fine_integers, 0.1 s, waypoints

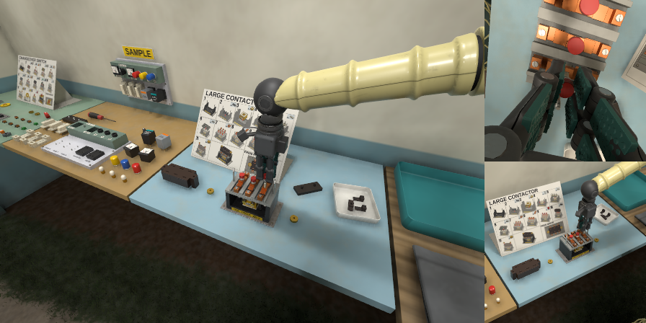R 624 101 163, 1 -1 -100, 99 -14 1, 13. Base. Camera 134 25 579, 76 23 -60, 29 -96 0
62382,10115,16270,23640,20567,3,1314,0,0,0

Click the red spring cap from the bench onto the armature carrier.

62359,10133,15959,23662,20647,53,937,30,5,3
